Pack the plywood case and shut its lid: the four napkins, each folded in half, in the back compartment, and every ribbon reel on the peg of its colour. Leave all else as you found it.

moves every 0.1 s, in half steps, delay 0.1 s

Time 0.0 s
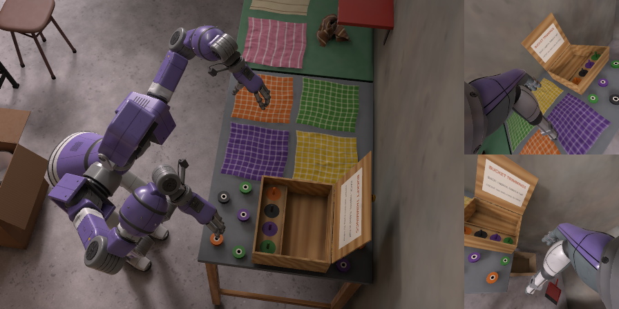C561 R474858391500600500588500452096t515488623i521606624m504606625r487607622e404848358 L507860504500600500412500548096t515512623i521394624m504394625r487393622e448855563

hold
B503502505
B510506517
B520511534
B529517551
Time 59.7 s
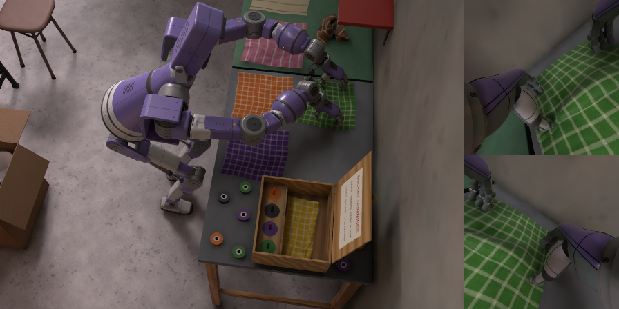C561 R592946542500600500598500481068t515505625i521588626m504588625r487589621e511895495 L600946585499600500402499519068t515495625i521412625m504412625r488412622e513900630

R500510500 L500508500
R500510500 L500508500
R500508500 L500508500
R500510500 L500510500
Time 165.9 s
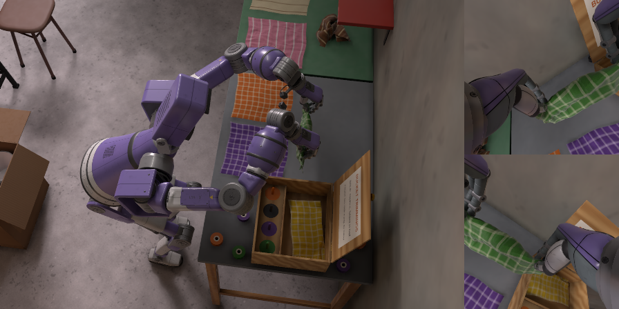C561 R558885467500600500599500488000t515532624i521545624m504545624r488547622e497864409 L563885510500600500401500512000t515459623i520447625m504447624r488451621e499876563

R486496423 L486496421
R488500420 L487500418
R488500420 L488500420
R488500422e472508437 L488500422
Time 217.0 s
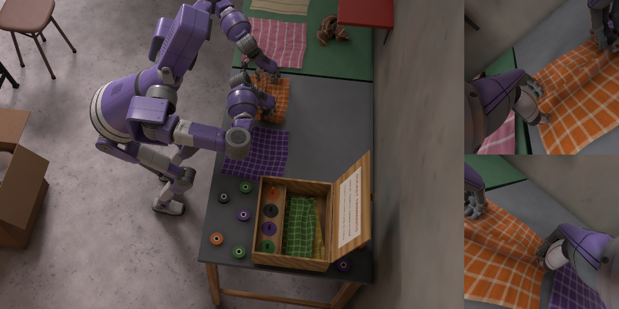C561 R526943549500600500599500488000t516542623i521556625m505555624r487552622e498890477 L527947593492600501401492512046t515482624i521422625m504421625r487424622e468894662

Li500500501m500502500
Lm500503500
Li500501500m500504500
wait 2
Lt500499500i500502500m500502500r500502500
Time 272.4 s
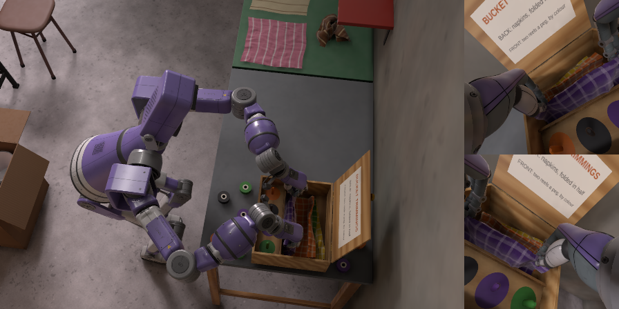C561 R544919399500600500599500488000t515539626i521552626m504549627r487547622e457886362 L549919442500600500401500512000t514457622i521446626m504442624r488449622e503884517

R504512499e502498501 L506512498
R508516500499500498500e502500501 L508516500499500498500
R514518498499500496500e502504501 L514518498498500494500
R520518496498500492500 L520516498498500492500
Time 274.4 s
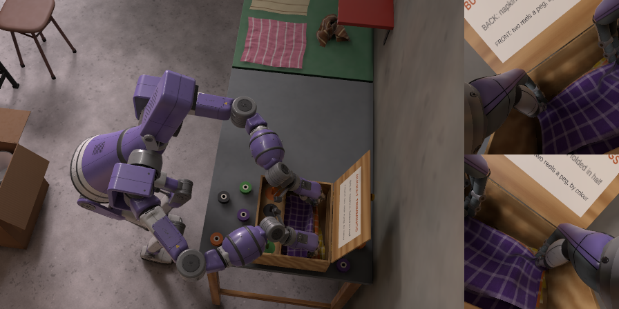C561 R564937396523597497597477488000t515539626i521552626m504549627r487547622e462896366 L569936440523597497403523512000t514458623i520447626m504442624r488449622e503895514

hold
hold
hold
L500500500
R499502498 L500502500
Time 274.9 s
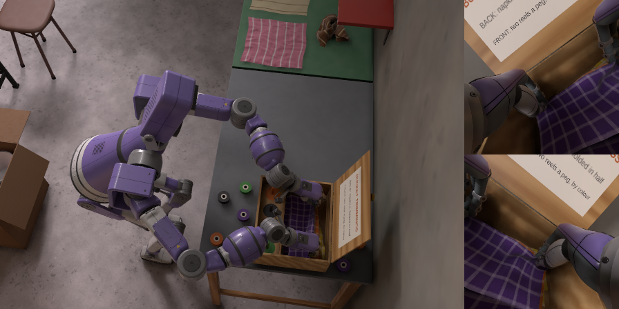C561 R565938396524597497596476488000t515539626i521552626m504549627r487547622e462897366 L570937440524597496404525512000t514458623i520447626m504442624r488449622e502896514

R498506499 L498506501
R496508499 L496508501502500501500
R496510501501500502500 L496510501
R496510501 L496512499
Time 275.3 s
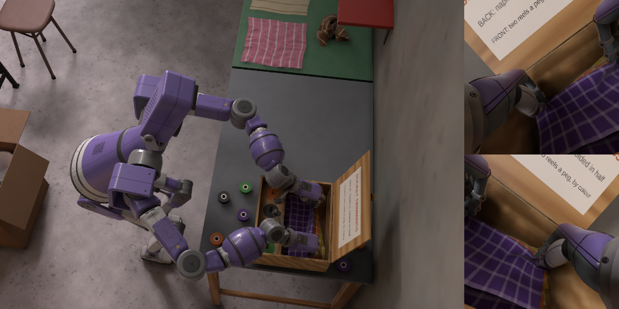C561 R564939396524597497596476488000t515539626i521552626m504549627r487547622e462897366 L570939440524597497404524512000t514458623i520447626m504442624r488449622e502896514

R496510501 L496512499501500502500
R496510499 L496512501
R496510499501500502500 L496510501
L498508501
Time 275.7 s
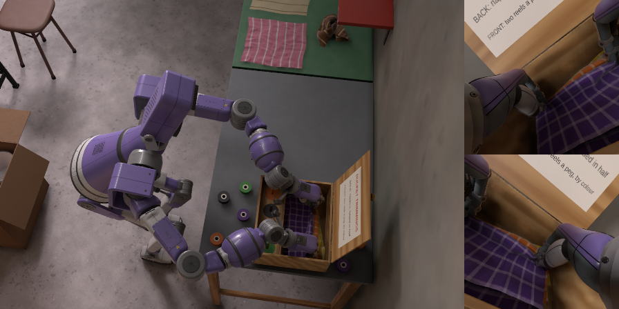C561 R563941396523597497597477488000t515539626i521552626m504549627r487547622e461898366 L569941440523597498403523512000t514458623i520447626m504442624r488449622e502897513

R500504500 L498504501501500502500
hold
R500502500
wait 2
Rt501512496i499495498m501497498r500502500 Lt502494498i500507497r500498500
Rt500502498i500503500m500505499r499510501 Lt502503500i500499499m500496500r500492500
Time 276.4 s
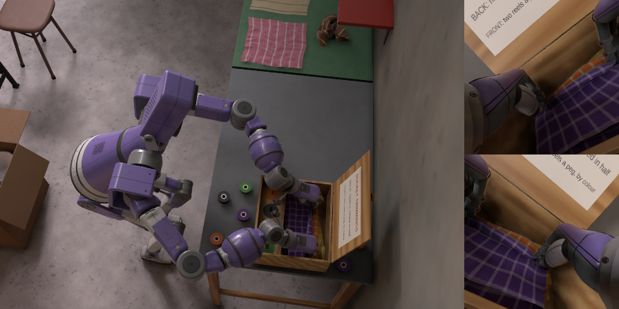C561 R563942396522597497597477488000t515539626i521552626m504550627r487547622e461898366 L569942440522597498403522512000t514458623i520447626m504442624r488449622e502898513

Rt500491499i500514501m500513499r499515501 Lt501512502i500489500m500493501r500486501
Rt500488499i500512500m500513500r500516500 Lt501515502i500487500m500492501r500490500
Rt500487500i500512500m500513500r501511500 Lt500513502m500495501r500491499
Rt500493500i500505499r501507499 Li500495500r500495499
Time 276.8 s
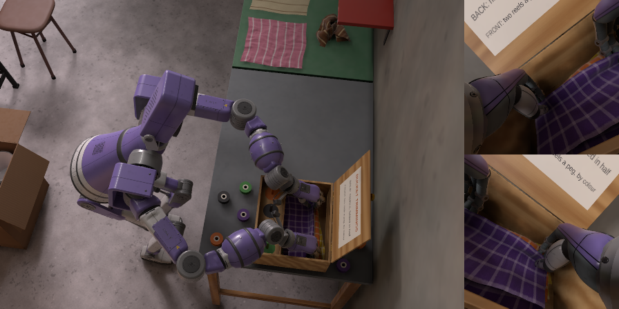C561 R563942396522597497597477488012t515534624i521562626m504560626r487560622e461899366 L569942440522597498403522512014t515466624i521438626m504436625r488438622e502898513

Rm500503499 Lt500502500
hold
hold
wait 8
R500490500e502488499 L500490500
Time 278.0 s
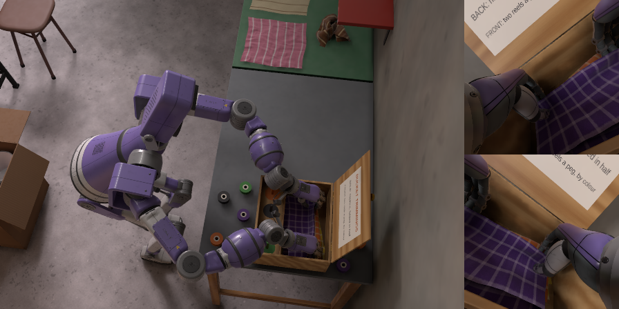C561 R563942396522597497597477488025t515527624i521567625m504566625r488567622e461899366 L569942440522597498403522512024t515472624i521433626m504434625r488433621e502898513

R500476500501500502500 L500476500501500502500
R500460500499500504500 L500460500
R498450501500500506500 L498450501499500504500e502470501
R494436500500496508500 L494436502500500508500e502458499
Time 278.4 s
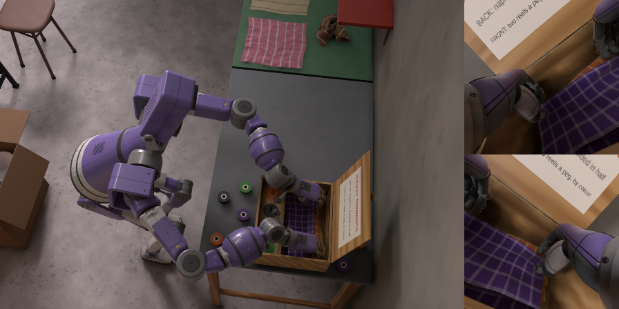C561 R563937396521598497597479488025t515527624i521567625m504566625r488567622e462896366 L569937440521598498403521512024t515472624i521433626m504434625r488433621e502895513

R489424499501492510500 L490424501501502510500e501454502
R483422499501490512500 L484422501501504512500e501456496
R479422498502488514500 L480422502502506514500e498454501
R472424497500486515500 L472426504502506514500
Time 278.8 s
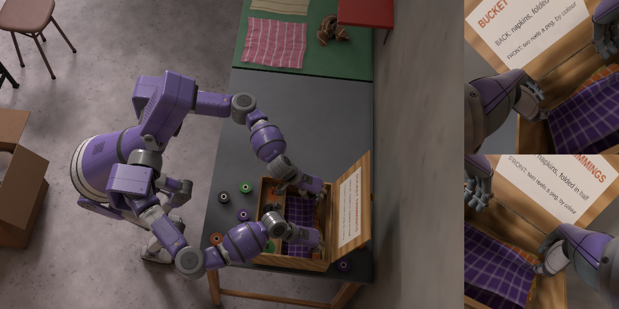C561 R561923396514599499599486493025t515527624i521567625m504566625r488567622e462888366 L566923440515599498402515513024t515472624i521433626m504434625r488433621e503887513

R464432498500484515500 L464432506502506514500
R460450497498476509500 L460450505503508510500
R458468497497470503500 L456468506502512506500
R456484500496466501500 L450484508501514504500
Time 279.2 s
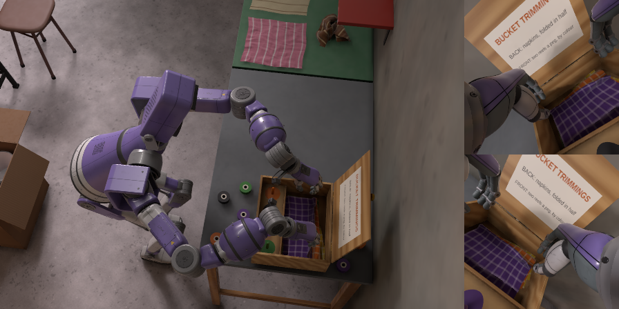C561 R553909396506600499600494506025t515527624i521567625m504566625r488567622e460882365 L559909441506600499402506519024t515472624i521433626m504434625r488433621e502879515

R452490501494464502500 L446492509501514502500
R448494498494464502500 L441494506501514502500
R448496498496464501500 L441496506501512504500e499492527
R448498498496464501500 L440498507501512504500
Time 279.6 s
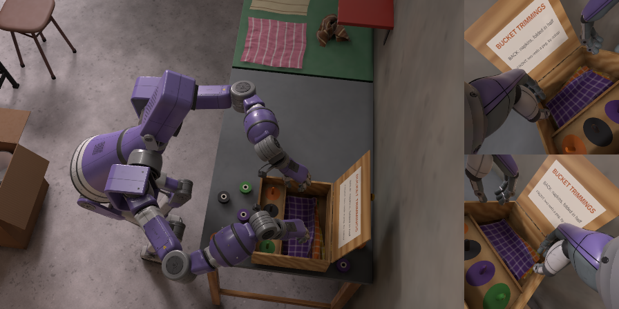C561 R543906396506600497595495531025t515527624i521567625m504566625r488567622e454883360 L547906443504600499404505529024t515472624i521433626m504434625r488433621e503879521

R446498499496466501500 L440498509501514504500
R446498499496464501500 L440498509503514503500
R446496499496464501500 L441496506501514504500
R448498500494464502500 L441496506501514502500
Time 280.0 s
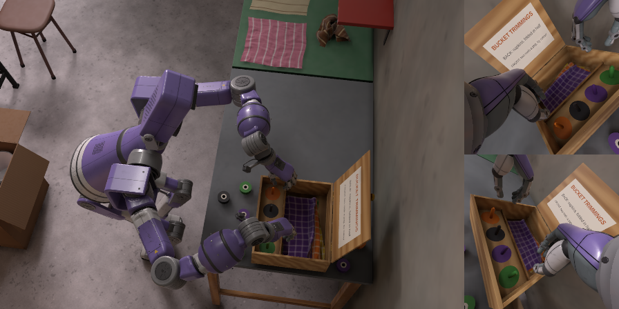C561 R532905395507600495583497555025t515527624i521567625m504566625r488567622e446884356 L534906444502600499407502538024t515472624i521433626m504434625r488433621e503878527

R446502501494464502500 L440500509501514502500
R446504501496464501500e465498487 L438504509501514504500
R448508500498466501500 L436510508501516504500
R448512500498466499500 L429516508501518502500e499504517
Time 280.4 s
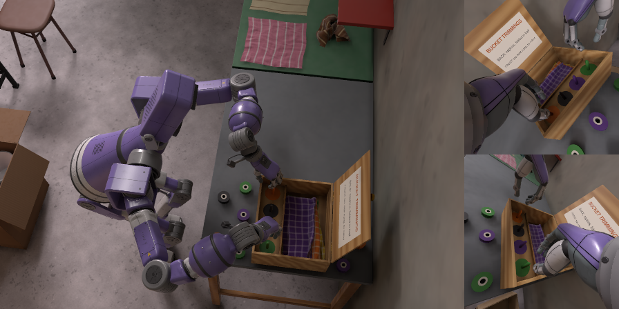C561 R520905395508599493566499575025t515527624i521567625m504566625r488567622e439884353 L522905446501600499412501547024t515472624i521433626m504434625r488433621e502879531

R448516500497464497500 L426522509500520500500e499508517
R448520500497464497500 L424526509500522500500e499512517
R452522501499466496500 L426528509501522502500
R455524502499466498500 L428530510502522501500
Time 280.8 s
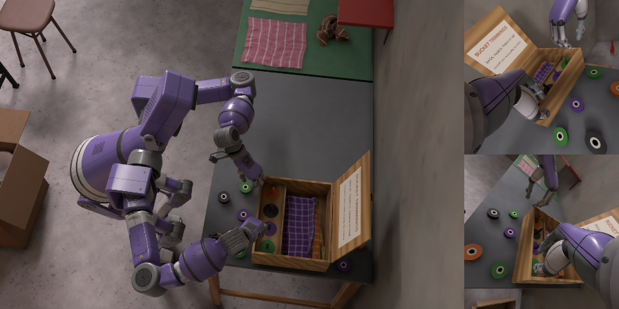C561 R509909395513599494545500590025t515527624i521567625m504566625r488567622e431885351 L506910448501600499419501559024t515472624i521433626m504434625r488433621e502881534

R457526502499466498500 L430532509501520502500
R459532501498468499500 L436534508501518502500
R463538500498476499500 L445538505501514502500
R471546502499486498500 L459540503500508500500
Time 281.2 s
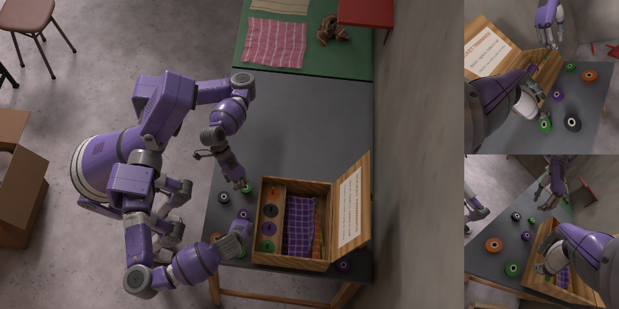C561 R500914395516599496522500598025t515527624i521567625m504566625r488567622e425887349 L491916449500600500429501570024t515472624i521433626m504434625r488433621e502885536

R484548501 L476538503
R492540500 L486532502
R496530501 L492524500e500506500
R498518501 L496514501
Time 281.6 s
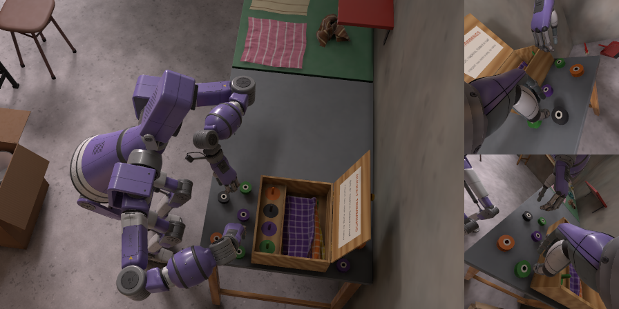C561 R496923396517598497515500599025t515527624i521567625m504566625r488567622e419888349 L485924450501600499431501573024t515472624i521433626m504434625r488433621e502890535

hold
hold
hold
Rt500499500i500502500m500501500
Rt500491501i500511502m500507501r500495498
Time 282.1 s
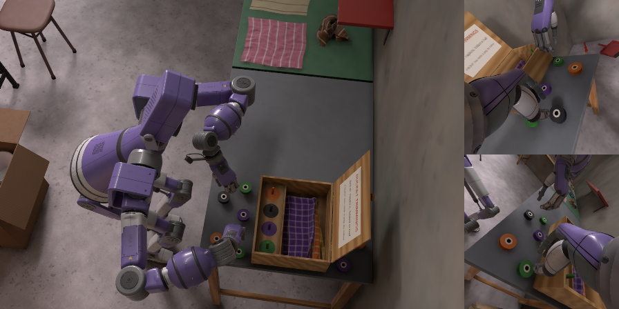C561 R496926396517598497516500599025t515527624i521567625m504566625r488567622e419888349 L485926450500600500432501573024t515472624i521433626m504434625r488433621e502890535

Rt500477502i501523502m501520503r501479484
Rt500470500i502533499m502528502r502474467
Rt500469497m502529500r503479451
Ri502515497m502523497r502491463
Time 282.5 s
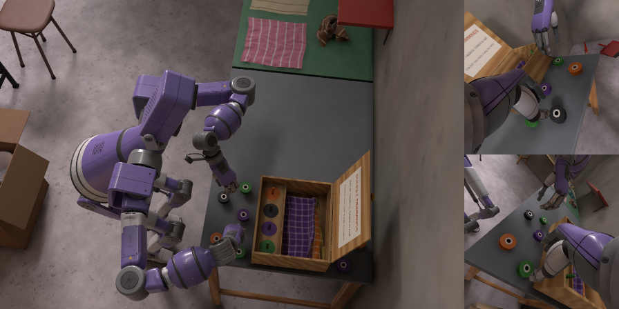C561 R496926396517598497516500599074t515503626i522594627m505589628r489543598e419888349 L485926450500600500431501573024t515472624i521433626m504434625r488433621e502890535

Ri501507498
Rr500500494
Rr500501496
hold
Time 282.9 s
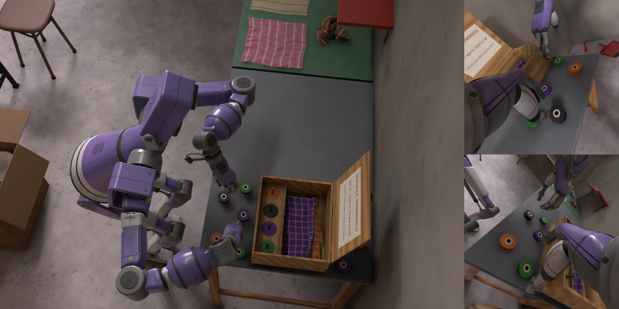C561 R496926396517598497516500599096t515488623i524605624m506606625r490539568e419888349 L485926450500600500431501573024t515472624i521433626m504434625r488433621e502890535

Lt500503501i500497501m500499500
Lt500512502i501486502m500491501r500507497
Lt500526501i502472501m501478502r501522481
Lt500532499i502469499m502469501r502526463
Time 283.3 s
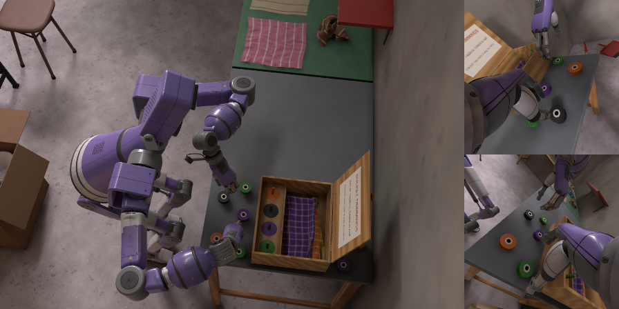C561 R496926396517598497516500599096t515488623i524605624m506607625r490540566e419888349 L485926450500600500431501573037t515479626i521425627m504429626r487437620e502890535

Lt500529497i502474497m502471500r503520455
Lm502480498r501505467
Lr500499483
Lr500499492
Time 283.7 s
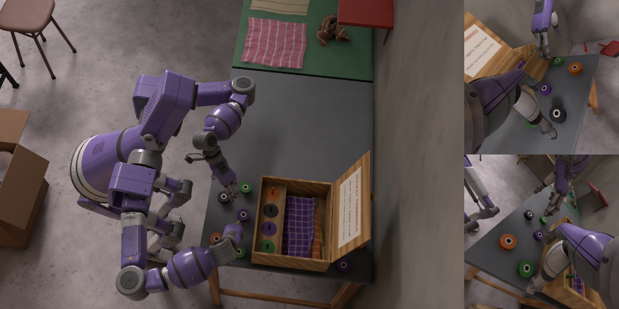C561 R496926396517598497516500599096t515488623i524605624m506607625r490540566e419888349 L485926450500600500431501573096t515511623i523396625m506396626r490460572e502890535

Lr500500495
hold
hold
hold
R500506500t500511501i500490501m500494500 L500506500t500490502i500505501m500505500
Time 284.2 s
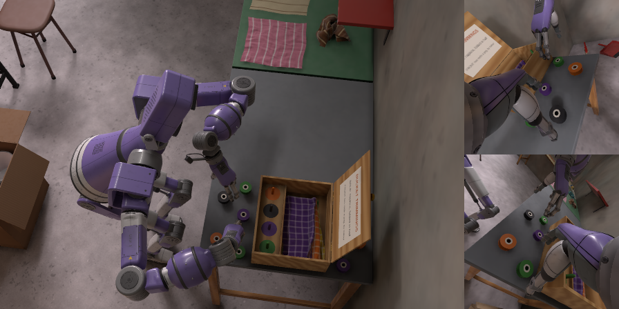C561 R496926396517598497516500599096t515488623i524605624m506607625r490540566e419888349 L485926450500600500431501573096t515512623i523396625m507394626r490459566e502890535

R502512499t500516501i500485501m500488500 L500512500t500485502i500511501m500511500
R504520499t500516501i500485501m500487500 L500520500t500485501i500510500m500511500
R506528498t500513500i500488500m500487500 L500526500t500490500m500511500
R508536498t500507500i500494500m500488500 L500536500t500492500i501506499m500511500
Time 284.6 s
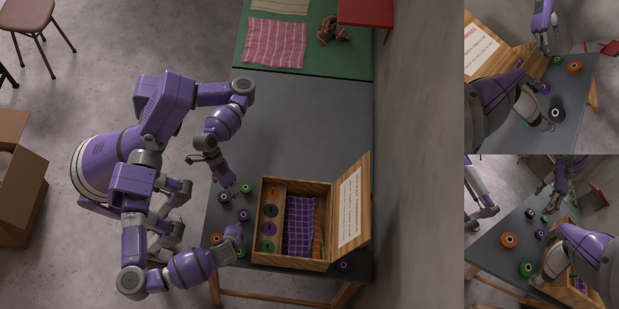C561 R496929396517598497516500599074t515503624i524590625m506595625r490540566e419888349 L485929450500600500432501573076t515497625i523408626m507405626r490459566e502892535

R508540498i500496500m500495500 L500542500t500496500i501503500m500510500
R508542500m500495500 L500542500500502500500t500496500i500504500m500505500
R506544500t500505500i500497500m500499500 L498542501i500504500m500503500
R506538498t500501500i500499500m500498500 L501538502
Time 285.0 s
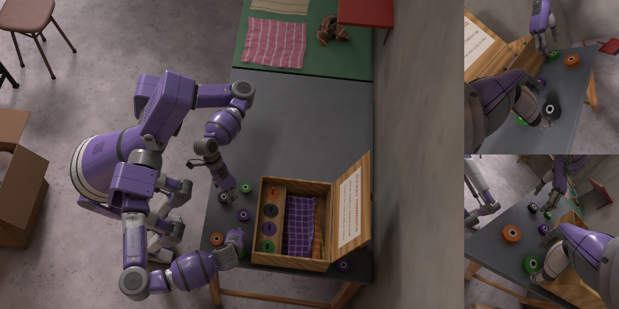C561 R498937395517598497516500599062t515509624i524585625m506586625r490540566e420890349 L484937450500600500432500573063t515491625i524412626m506415626r490459566e501898536

R506534498 L501534502t500501500i500500499
R506528498 L500528500t500495500i500501500m500504499r500500499
R504524499 L500522500t500501500m500501500r501500500
R502518499 L500518500t500496499i500504500m500502499r500500499
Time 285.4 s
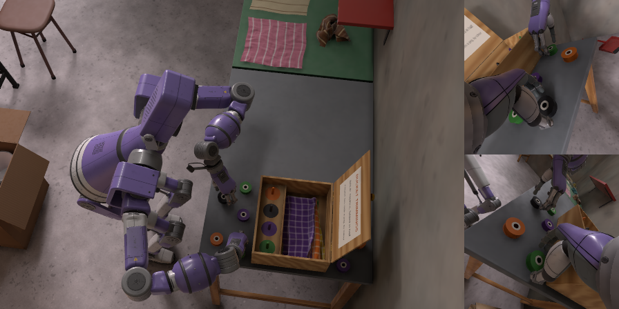C561 R499944395517598497516500599059t515510624i524584625m506585625r490540566e421892349 L484944450500600500432500573059t515489625i524414625m506417625r490459566e500903537

R502512501 L500514500t500502499i500501500m500498500r500500501
L500506500502500501500
R500502500
L500500500500500500500
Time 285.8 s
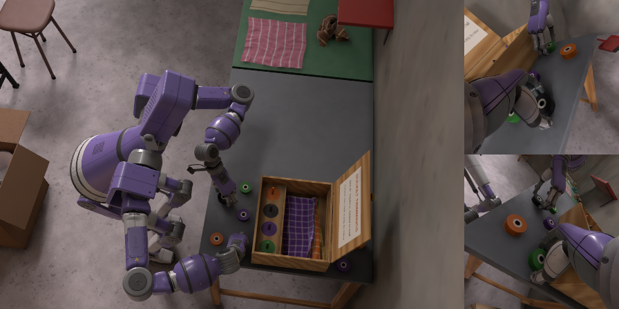C561 R500946395517598497516500599059t515510624i524584625m506585625r490540566e422892349 L484946450500600501432499573059t515490624i524416625m506416625r490459566e500905537

L500500500
Le502494499
hold
hold
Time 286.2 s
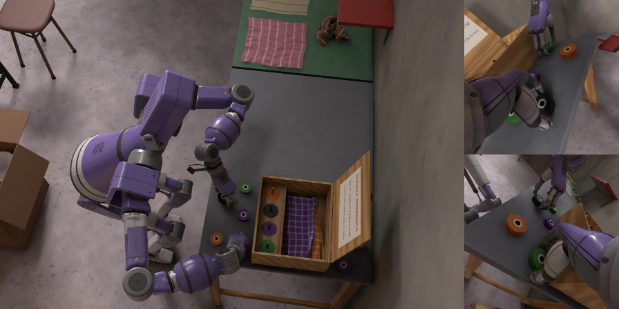C561 R499947395517598497516500599059t515510624i524584625m506585625r490540566e422892349 L484947450500600500432500573060t515491624i524416625m506416625r490459566e500904537

Rt500503500i500497500m500497500 Lt500496500i500503500m500503500
Rt500505500i500495500m500495500 Lt500494500i500505500m500505500
Rt500505500i500495500 Li500505500
Rt500505500i500495500m500495500 Lt500495500i500505500m500505500
Rt500504500i500495500m500495500 Lt500496500i500505500m500505500
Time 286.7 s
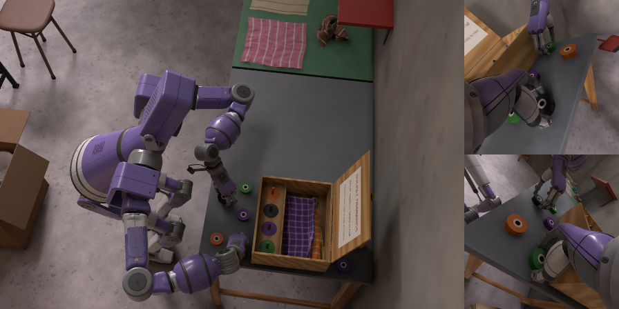C561 R499946395517598497516500599052t515514624i524580625m506581625r490540566e422893349 L484946450500600500432500573051t515486624i524420625m506420625r490459566e500904537

Rt500504500i500495500m500495500 Li500505500m500505500
Rt500504500i500495500m500495500 Lt500497500i500505500m500505500
Rt500499500i500501500m500495500 Lt500501500i500505500m500500501
Rt500503500i500499500m500499500 Lt500497500i500501500m500501500
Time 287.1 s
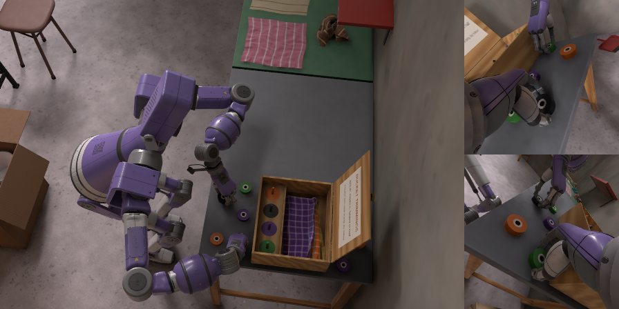C561 R499946395517598497516500599044t515517624i524575625m506576625r490540566e422893349 L484946450500600500432500573044t515483624i524425625m506425625r490459566e500904537

Rt500509499i499497499m500498499r500501498 Lt501491499i499503499m500503499r500500498
Rt501516498i499493499m500496499r500500497 Lt501485498i499505499m500506498r500500497
Rm500494498 Lt501486498i499506499
Rt501514498i500492499m500492498r500500497 Lt501485498i499508499m500507498r500500497
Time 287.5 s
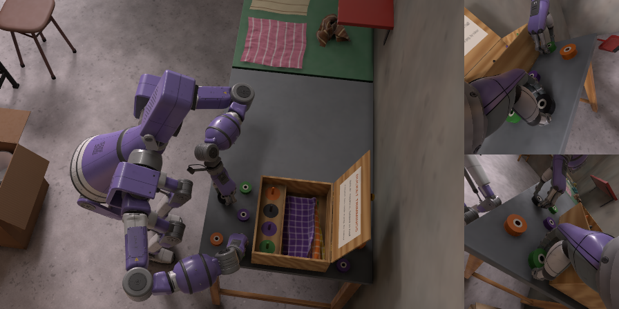C561 R499946395517598497516500599042t515518624i523575625m506575625r490540564e422893349 L484946450500600500432500573042t515482624i524425625m506426625r490459565e500904537

Rr500500497 Lt501486498m500508498r500500497
hold
Rt501514497r500500497 Lr500500497
hold
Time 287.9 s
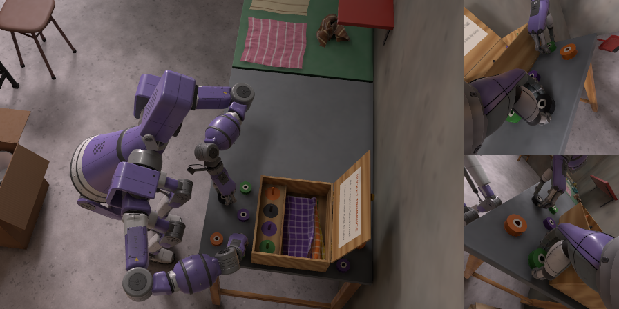C561 R499946395517598497516500599041t515518624i524574625m507575625r490540560e422893349 L484946450500600500432500573041t515482624i523426625m506426625r490459561e500904537

hold
R500492500r500501498 L500492500r500499497
R498480501 L500482500
R494468502 L502470499
R492460500r499501498 L504460499
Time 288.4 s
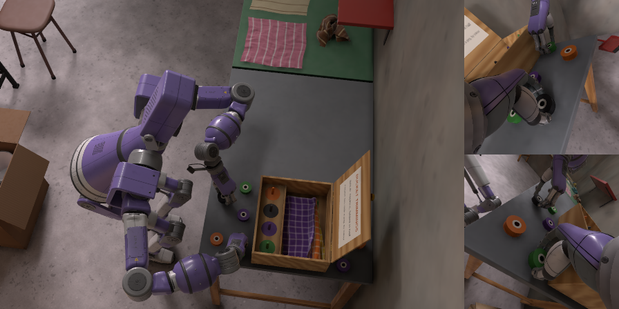C561 R499945395517598497516500599041t515518624i524574625m507575625r490541558e421892349 L484945450500600500432500573041t515482624i523426625m507426625r490459557e500903537

R492448500501500502500 L506448498r500499499
R494442502 L509442495
R496440501500506500500 L519440493e505456495
R500442500500510500500 L528442488e505456496
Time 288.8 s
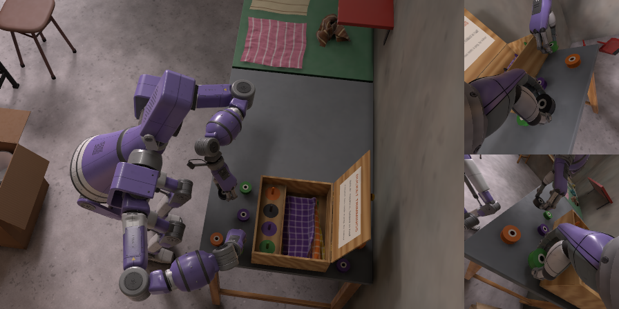C561 R498934395517599497516500599041t515518624i524574625m507575625r489542556e420890349 L486935450500600500432500573041t515482624i523426625m507426625r490458556e502897536

R502444501500512500500e501486498 L534444486
R502446501500512500500 L534446486
R504446501500512500500 L534448486
R504448499500514500500 L535448484
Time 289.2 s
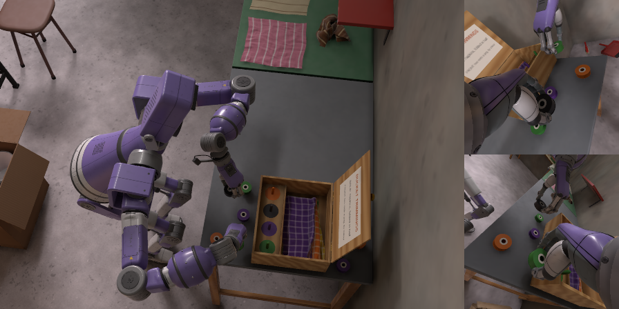C561 R498922396517598496524500597041t515518624i524574625m507575625r489542556e420888349 L492923447500600500432500573041t515482624i523426625m507426625r490457556e502888535

R511452501500516500500 L539454483
R519462501500520500500 L545462481
R532478501500526500500t502515498r500501500 L548478480
R542490501500532500500 L552492477
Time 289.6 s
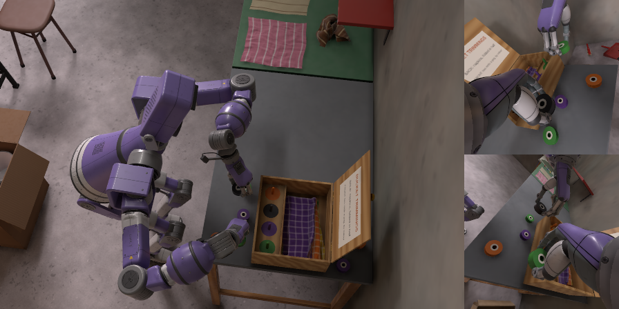C561 R500912396516599494535500594041t515518624i524574625m507575625r489542556e422886349 L500913444500600500432499573041t515482624i523426625m507426625r490457556e503884533

R546498501500534500500 L554500476499498498500
R548500501500534500500 L556500476
R548502501499534498500 L554500476
R550500500499536498500 L556500478e501498483
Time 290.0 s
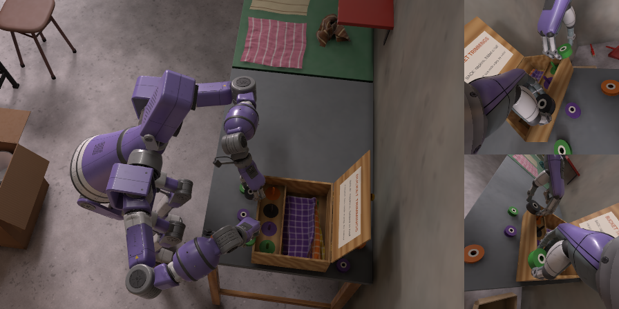C561 R509911396513599490556500583041t516518624i524574625m507575625r489543556e428886350 L511912439500600500432500573041t515482624i523426625m507426625r490457556e503884529

R548500501500536500500e533492507 L554500476t500485498i500507499m499506499r500499500e501496481
R548502501500534500500 L554500476e500498479
R540502501499530498500 L546502481
R532506501499526498500 L537506485
